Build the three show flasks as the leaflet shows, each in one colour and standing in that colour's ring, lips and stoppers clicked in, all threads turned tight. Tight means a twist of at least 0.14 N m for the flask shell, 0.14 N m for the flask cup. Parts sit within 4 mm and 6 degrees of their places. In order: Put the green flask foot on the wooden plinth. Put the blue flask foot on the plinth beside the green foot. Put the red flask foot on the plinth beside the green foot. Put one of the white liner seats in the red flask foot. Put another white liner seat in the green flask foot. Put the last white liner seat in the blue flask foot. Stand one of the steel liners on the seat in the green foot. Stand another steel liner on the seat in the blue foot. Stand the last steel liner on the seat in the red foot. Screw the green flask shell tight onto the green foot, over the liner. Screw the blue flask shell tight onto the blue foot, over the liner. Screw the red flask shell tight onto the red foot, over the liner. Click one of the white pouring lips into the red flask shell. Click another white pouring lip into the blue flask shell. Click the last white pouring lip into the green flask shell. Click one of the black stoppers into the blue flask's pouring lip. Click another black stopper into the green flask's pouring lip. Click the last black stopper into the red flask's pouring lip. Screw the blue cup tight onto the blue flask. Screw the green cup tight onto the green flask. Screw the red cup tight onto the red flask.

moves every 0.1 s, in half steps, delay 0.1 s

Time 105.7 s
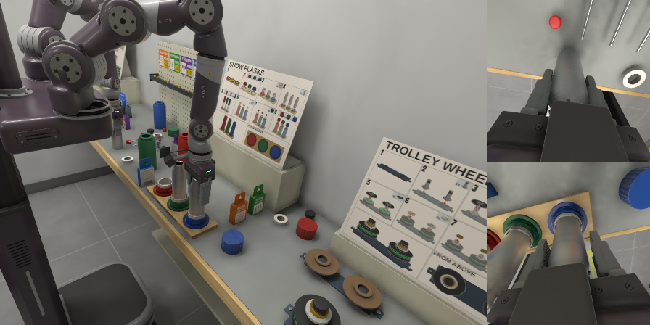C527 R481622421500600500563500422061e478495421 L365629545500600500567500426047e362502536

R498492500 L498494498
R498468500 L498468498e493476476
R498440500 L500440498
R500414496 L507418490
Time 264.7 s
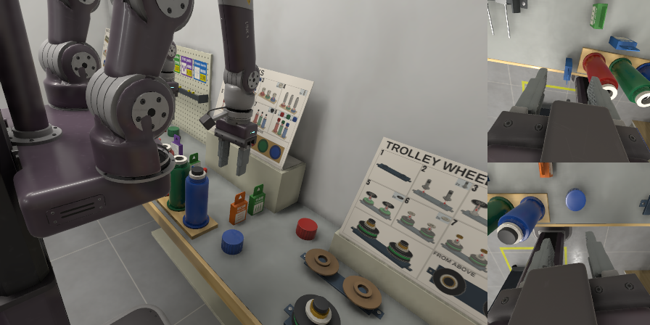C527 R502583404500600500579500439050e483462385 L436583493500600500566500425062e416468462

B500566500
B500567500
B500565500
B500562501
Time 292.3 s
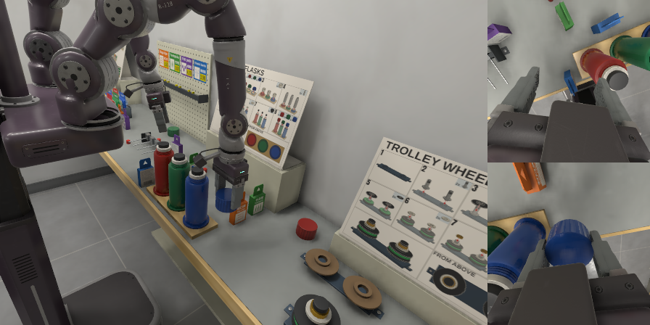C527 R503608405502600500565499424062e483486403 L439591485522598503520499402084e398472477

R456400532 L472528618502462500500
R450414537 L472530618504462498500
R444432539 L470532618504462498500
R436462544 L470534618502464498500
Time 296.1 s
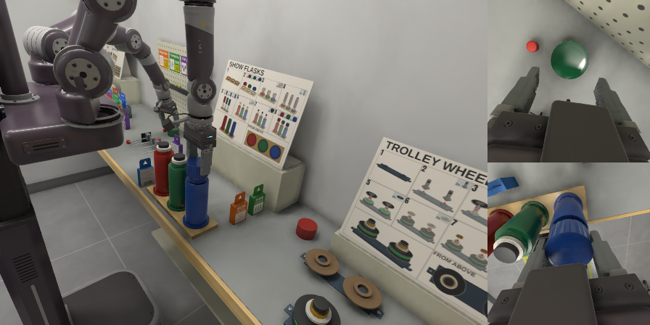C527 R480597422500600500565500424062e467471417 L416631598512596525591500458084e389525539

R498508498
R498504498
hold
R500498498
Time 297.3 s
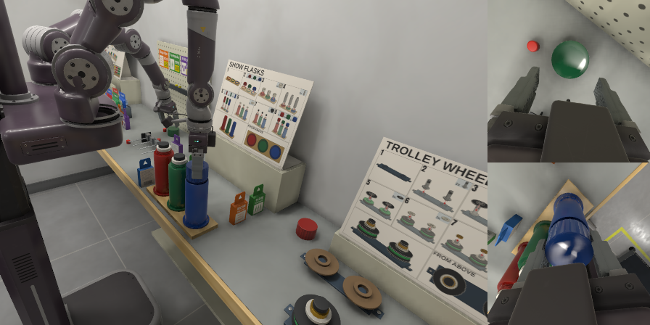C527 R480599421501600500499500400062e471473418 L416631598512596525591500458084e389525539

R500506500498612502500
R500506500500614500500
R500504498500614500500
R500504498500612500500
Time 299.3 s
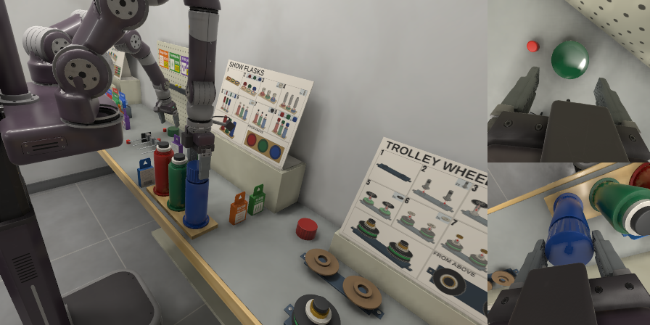C527 R480599422500600499444501583078e472473418 L416631598512596525591500458084e389525539

R498498498502416502500
R498500498502394500500
R498500498502390500500
R498498498502392500500
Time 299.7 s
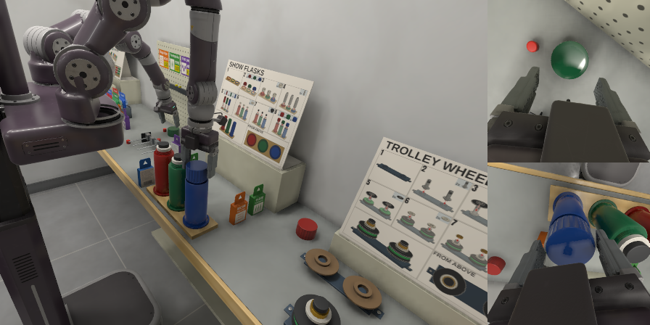C527 R480599422500600500407500536078e472473418 L416631598512596525591500458084e389525539

R498500496500392502500
R500500498500392500500
R498500498502392500500
R498500498502392500500
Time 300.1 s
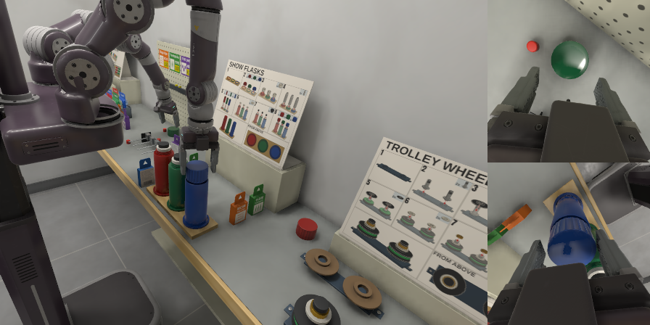C527 R480599422500600500409499458078e472473419 L416631598512596525591500458084e389525539

R496500496502392500500
R498500496500392500500
R500500498500392500500
R498500498500392502500
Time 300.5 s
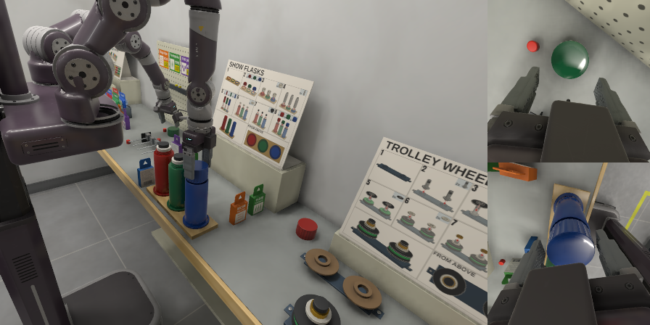C527 R480599421500600500467500406078e472472418 L416631598512596525591500458084e389525539

R496500498500392502500
R498500498500392500500
R498502498500392500500
R498500498500392500500
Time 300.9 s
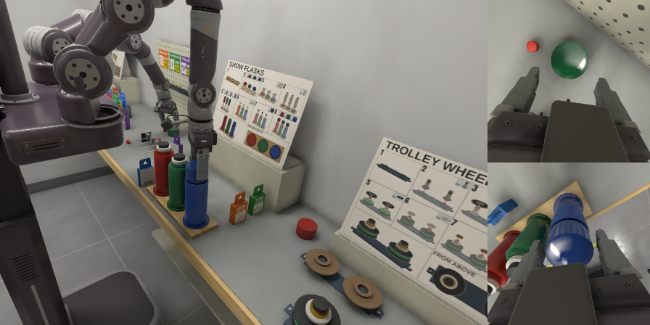C527 R480599422500600500545500411078e472472419 L416631598512596525591500458084e389525539

R498498498500392500500
R500498498500392500500e498500502
R500498498502394500500
R500498498502396500500
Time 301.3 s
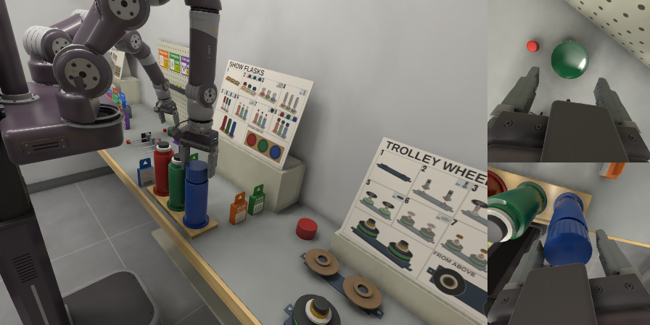C527 R480599422500600500595500470078e472473418 L416631598512596525591500458084e389525539

R498500498500398500500
R500500498500398498500
R498498498502396500500
R498498498502394500500
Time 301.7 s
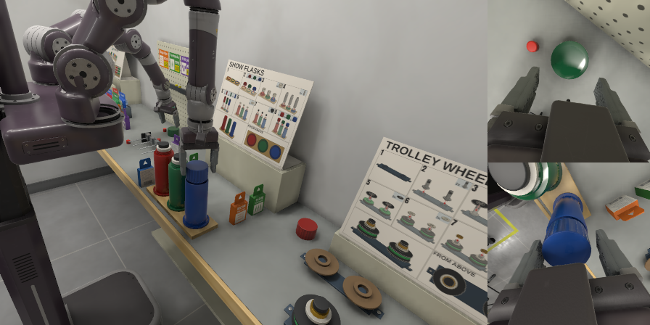C527 R480599422500600500590500544078e471473418 L416631598512596525591500458084e389525539

R500500498500392500500
R500500498500390500500
R498498498502394500500
R498498498502428500500
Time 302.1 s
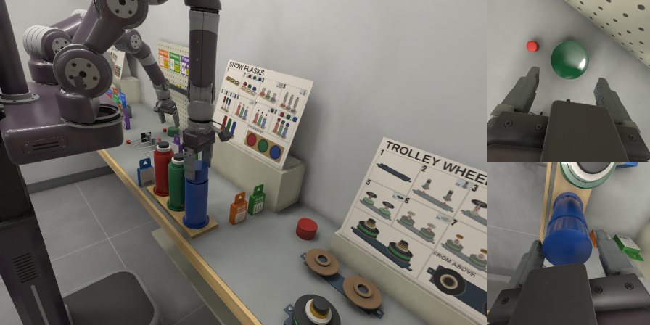C527 R480599422500600500531500595078e472473418 L416631598512596525591500458084e389525539

R498498498500470500500
R498500498
hold
hold
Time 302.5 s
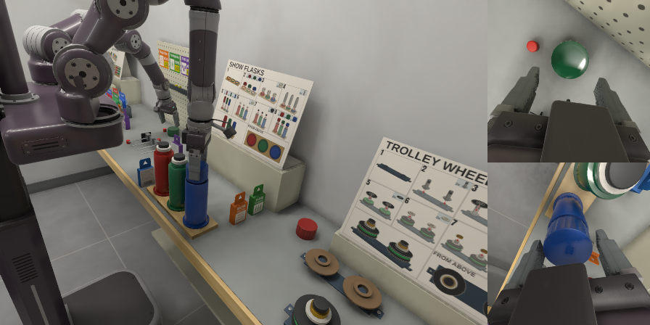C527 R480599422500600500509500600078e472473418 L416631598512596525591500458084e389525539

R498500498500502500474
R496500496
R492498496502504500500
R492500496502536500500
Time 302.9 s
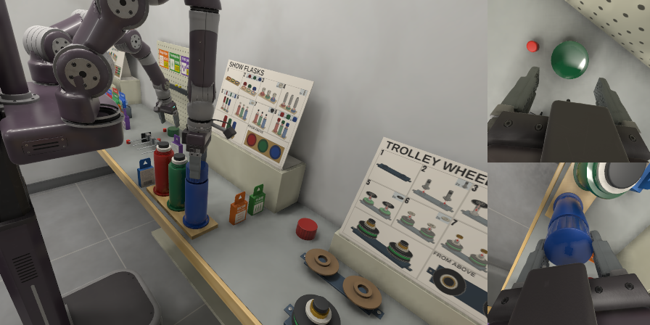C527 R480599421500600500510500600063e472473418 L416631598512596525591500458084e389525539

R492504496500578500500
R494508498500604500500
R496510498500610502500
R496510498500610502500
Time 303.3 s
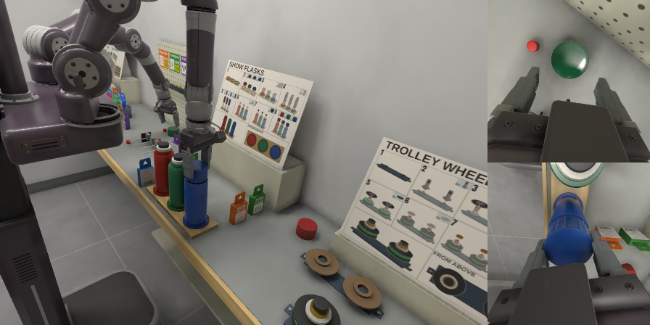C527 R479599421501600500562499578063e470473418 L416631598512596525591500458084e389525539

R496510500500608502500
R496508500500610502500
R498508498500610502500
R498508498500610502500
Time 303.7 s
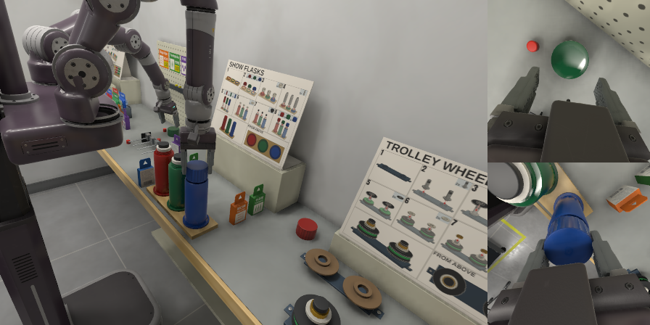C527 R479599421501600500599499511063e470473418 L416631598512596525591500458084e389526539

R498506498498610500500
R498508498498610500500
R498508498498610502500
R500506498498610502500
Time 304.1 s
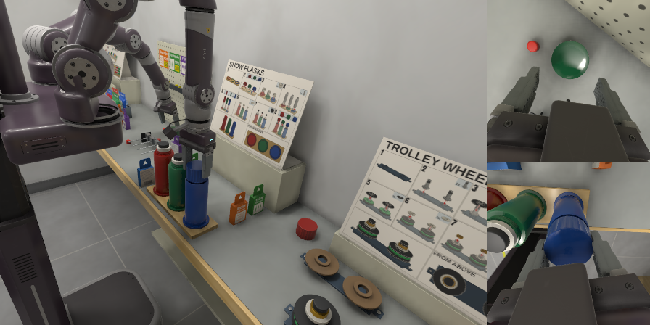C527 R479599421501600500577499436063e469473418 L416631598512596525591500458084e389525539

R500506498498610502500
R498506498498610502500
R498506498498610502500
R498506498498610500500
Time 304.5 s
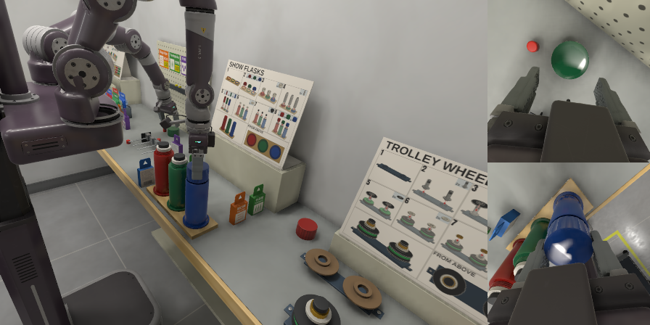C527 R479600421500600500507500400063e469473417 L416631598512596525591500458084e389526539

R498506496498610500500
R500506496498610502500
R500508496498610502500
R496508496498610500500
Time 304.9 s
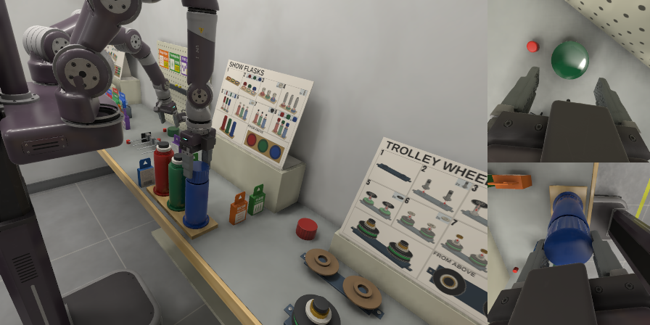C527 R480600422500600500433500425063e470473418 L416631598512596525591500458084e389525539

R496510496498610500500
R496510496498610502500
R498508494498610502500
R496508494500608502500
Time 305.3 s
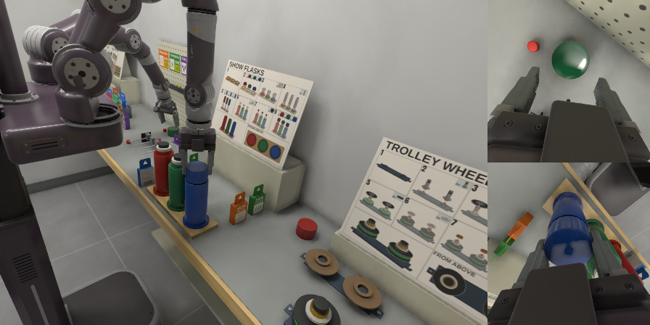C527 R480600422501600500400501496063e471474418 L416631598512596525591500458084e389525539

R496510494500610502500
R496510496500610502500
R496508496500608502500
R496508496500574504500
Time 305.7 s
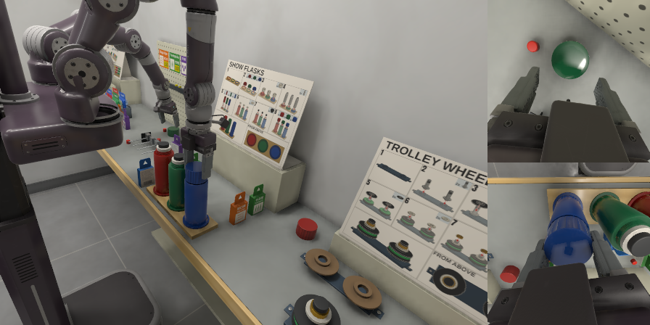C527 R480600422501600500427501569063e470474418 L416631598512596525591500458084e389525539

R496508498500532504500
hold
hold
R494504496502500502515 L505524512
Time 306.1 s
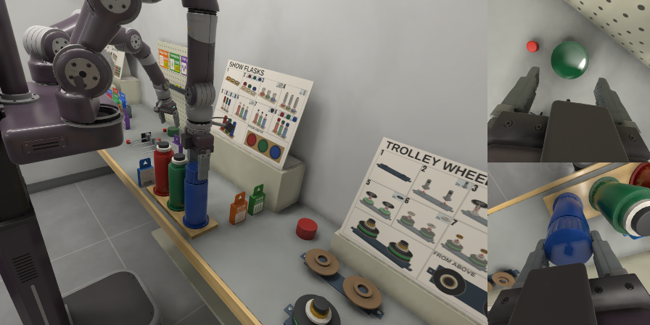C527 R480600422501600500446500584063e470474418 L416631598512596525591500458084e389525539

R494500496502492504500 L511550525
R496498498500452502500 L514560529
R498498498500410502500 L512552527500498500500
R498500498500390500500 L507532516
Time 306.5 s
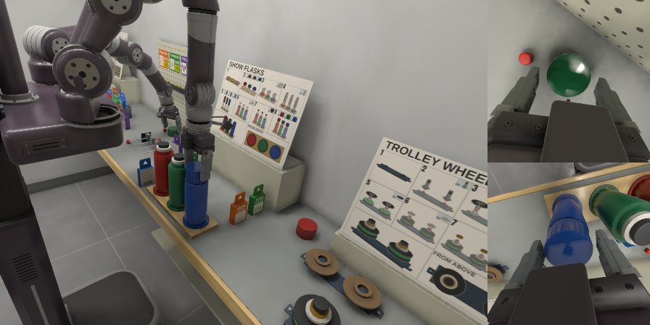C527 R479600421500600500428500570078e471474418 L419640603511596524591500458084e390538540

R498500496500386500500
R498500496500388500500
R498500496500388500500
R498500498500388500500
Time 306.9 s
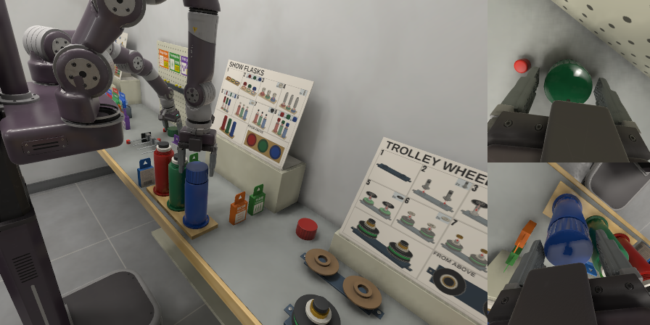C527 R479600421500600499400500494078e471473418 L419643604511596525591500459084e390545540

R500500500500388500500
R500500498500386500500
R500500498500386500500
R498500496500388502500
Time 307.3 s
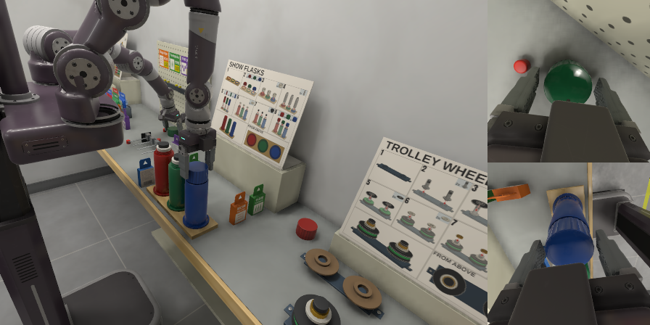C527 R480600421501600499438500422078e472473419 L419643604511596525591500459084e390545540

R498500498500388502500e498502500
R498500498500388500500
R498502498502386500500
R498500498500386500500
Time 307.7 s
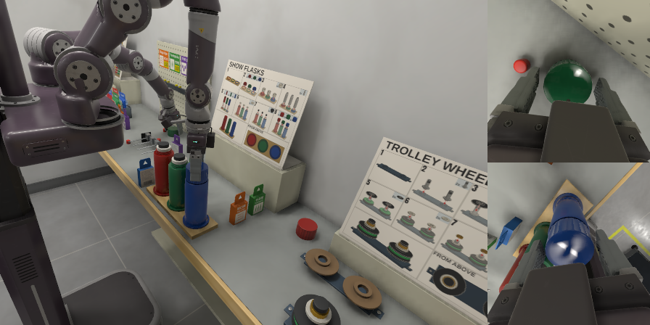C527 R479600421501600499515499401078e472473419 L419643604511596525591500459084e390545540

R498500498500388500500
R498500498500388500500
R498500498500388500500
R498500498500386500500
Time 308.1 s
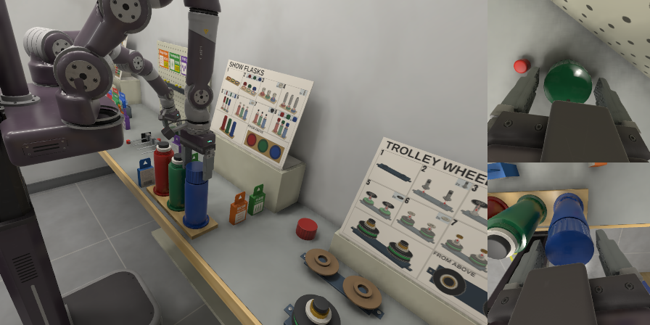C527 R479600421501600501583499445078e472473418 L419643604511596525591500459084e390545540

R500498498500386498500
R498498498500388498500
R500498500500388500500
R500498500500386500500
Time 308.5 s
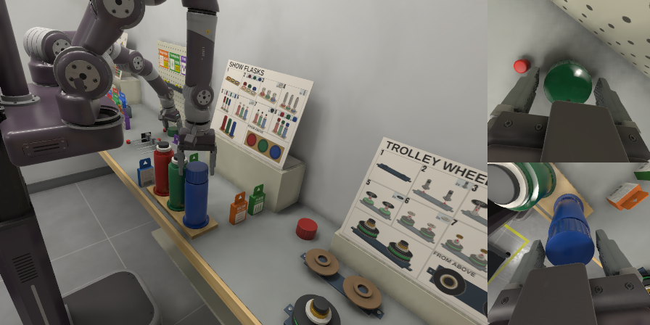C527 R479600421501600501597498524078e471474418 L419643604511596525591500459084e390545540

R500500498500386500500
R500500498502388500500
R498498498500388500500
R498498498500388500500
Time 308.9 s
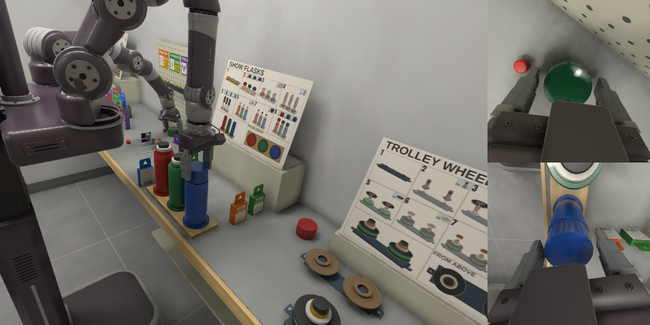C527 R479600421500600502547499588078e471474418 L419643604511596525591500459084e390545540

R498498498502396500500
R498500496502434500500 L498498498
R498500498500476500500
hold
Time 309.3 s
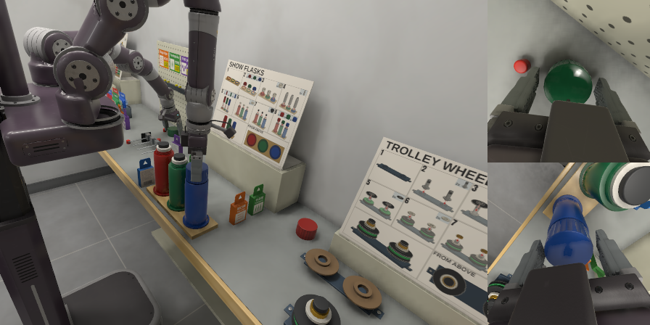C527 R479600421499600501488499599078e472474418 L419643604511596525591500459084e390545540

hold
hold
hold
R498500496 L498496496
hold
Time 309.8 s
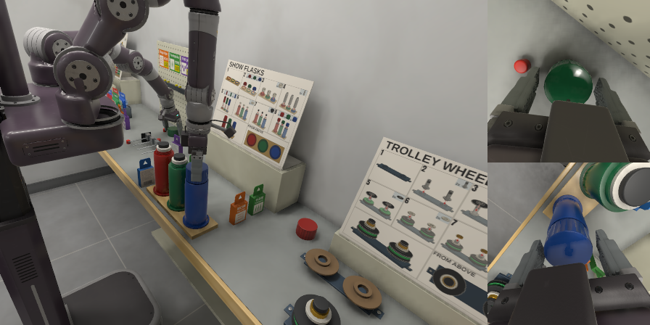C527 R479600422499600501488499599078e472473418 L419643604511596525591500459084e390545540

hold
hold
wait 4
Le498510496
hold
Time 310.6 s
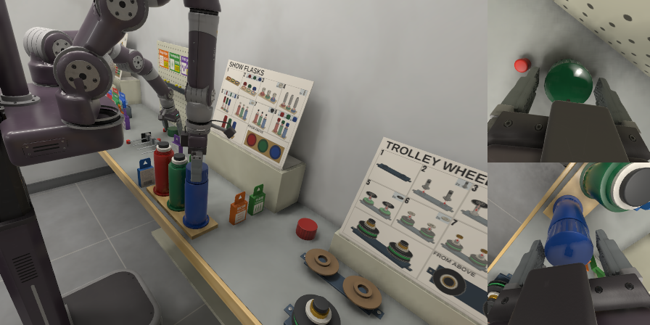C527 R479600421499600501488499599078e472474418 L419643604511596525591500459084e390545540

hold
hold
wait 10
R498500498500500500474
hold
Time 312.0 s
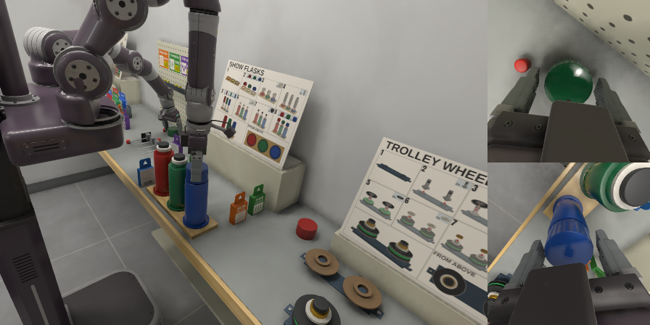C527 R479600421499600501488499599078e472474418 L419643604511596525591500459084e389545539

R498500498498514500500
R498500498498554500500
R498506496496592500500
R498510496496610500500
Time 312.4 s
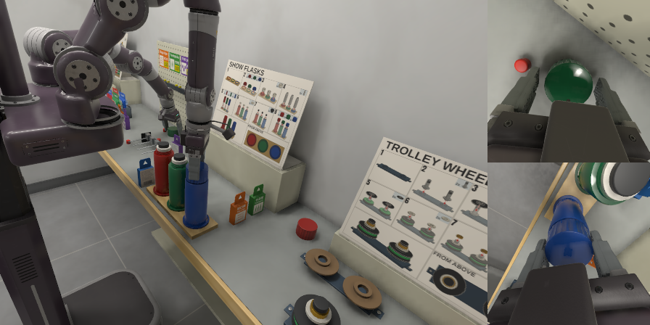C527 R479600422499600501514499599063e472474418 L419643604511596525591500459084e389545539

R498514496496612500500
R498516496496612502500
R498516496496612502500
R498514494496612504500
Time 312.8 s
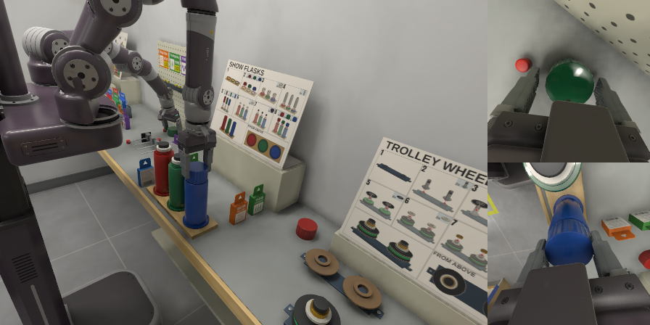C527 R479600422501600501582498558063e471474418 L419643604511596525591500459084e389546539

R498514494496612504500
R498514496496612504500
R496514496496612504500
R496514496498612504500
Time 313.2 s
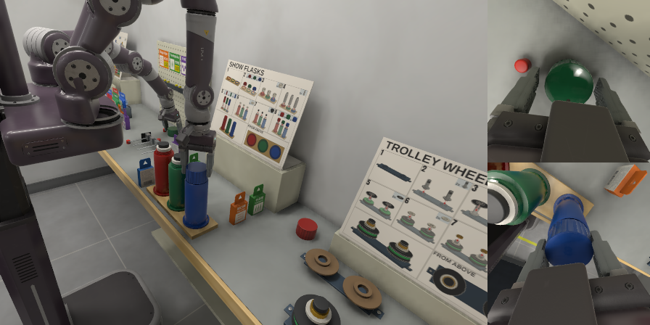C527 R480601422501600500598499480063e470474418 L419643604511596525591500459084e389546539

R494514494498612504500
R494516494498612504500
R496516496498612506500
R496516496498612506500
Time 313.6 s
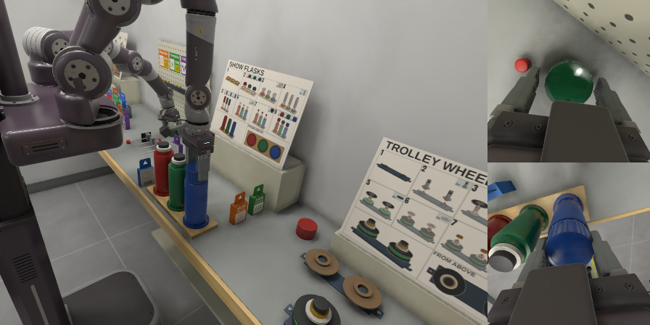C527 R479601421502600500552499415063e470474418 L419643604511596525591500459084e389546539

R496514496500612504500
R496514498500612504500
R496514498500610504500
R496514498500612504500
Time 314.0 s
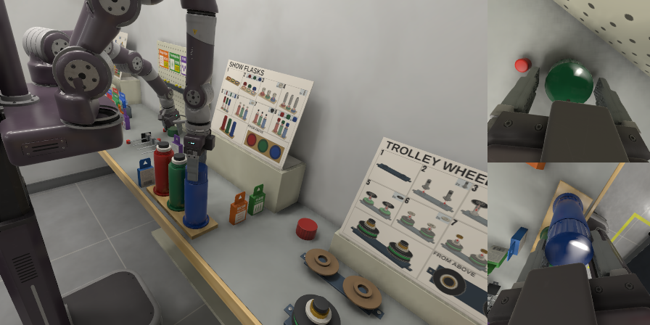C527 R479601421501600500474500404063e470475418 L419643604511596525591500459084e389546539

R496514498500612504500
R496512498498612504500
R496514500498614502500
R496514498498614502500
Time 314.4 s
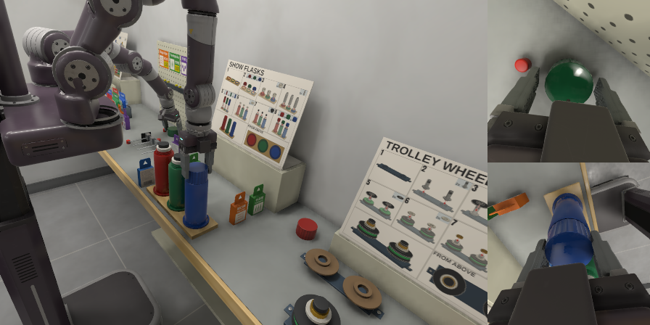C527 R479601421500600500412500452063e471475418 L419643604511596525591500459084e389546539

R496514498498600502500
R496514498500560502500
hold
hold
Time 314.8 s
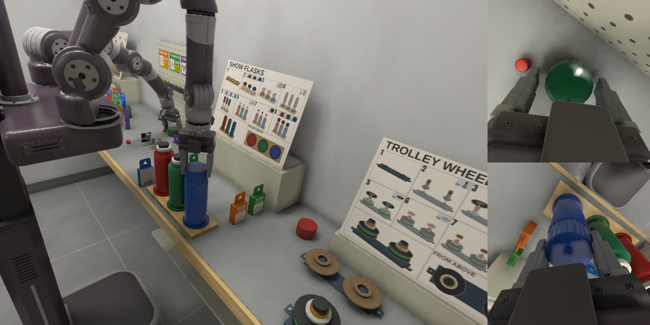C527 R479601421501600500400501507063e470475418 L419643604511596525591500459084e389546539

hold
hold
hold
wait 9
Re504516502
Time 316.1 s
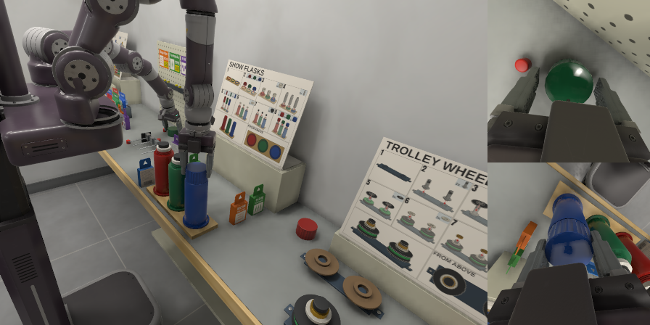C527 R479601421501600500400501508063e470475418 L419643604511596525591500459084e389546539

Re496516500
Re482520495
Re465522490
R498514498498500504515e449526483 L500498498500500500468
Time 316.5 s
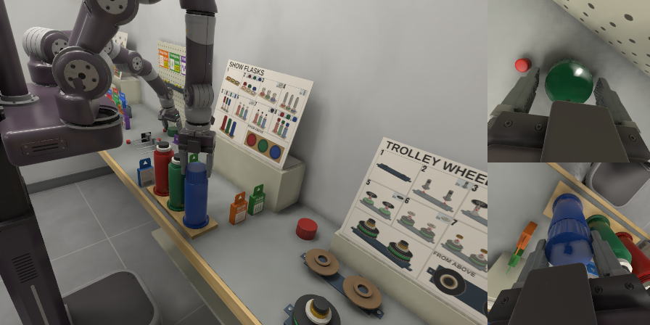C527 R479601421501600500400501508063e470475418 L419643604511596525591500459084e389546539

R498508498e439522479
R500490498500496502500 L500496498
R498480496500462502500 L501476490
R498490496500418500500e508492506 L503452478500502500500
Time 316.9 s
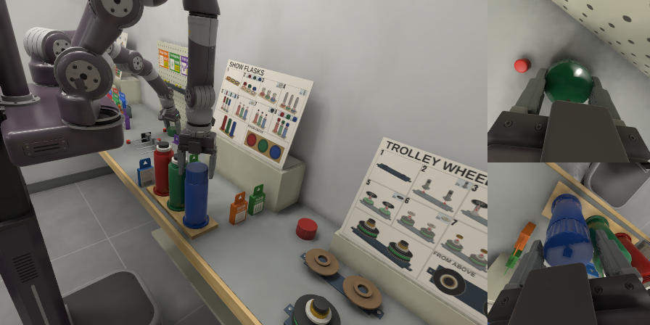C527 R479601421499600500400499504078e471475418 L419643604511596525591500459062e389545539

R498500498500392500500e506502506 L511434453500506500500
R498500498500386500500 L518430427500510500500
R500500496500386500500 L521432411500514500500
R500500496500388500500 L523440403498516500500
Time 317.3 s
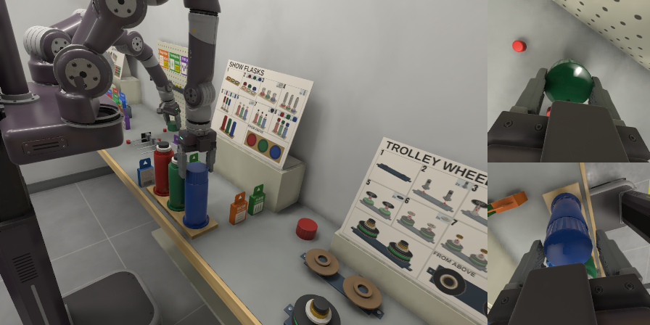C527 R479600421500600499425499433078e472474419 L422630593513596525589500454062e392527537

R498500498500388500500e498502496 L527444400496516500500
R498500498500388500500e498502498 L527448400498516502500
R500500498500388500500e498502496 L524450399498518502500
R500496498500390500500e500500498 L526452396498520500500
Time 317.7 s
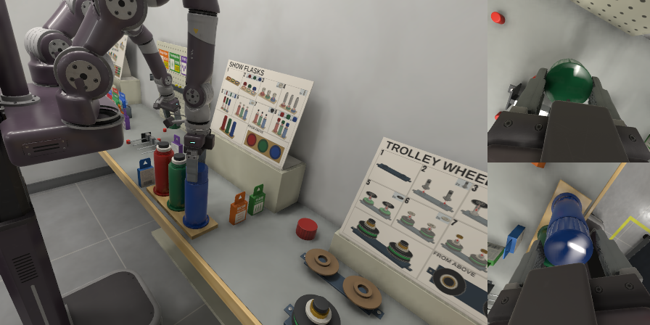C527 R479600421501600498499498400078e471474419 L428618573515596524583501444062e395509527

R502476500500422502500e473484483 L528458394498520500500
R508448504500464502500e420472468 L528460394498522500500
R533432516500478504500e416464471 L528466390498524500500
R562412531500472506500e420464472 L528472390498526500500
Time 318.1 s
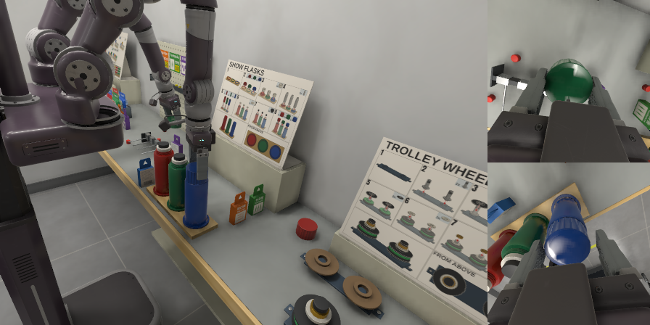C527 R481598420504600498540497408078e469472418 L433610551519596521574501432062e398496515

R587406551503464512500e443470481 L530476388498528500500
R600418575509456520500e469496490 L530482386498530500500
R611438586515454521500e498518496 L530488386498530500500
R588468563517458519500 L534490386498532500500
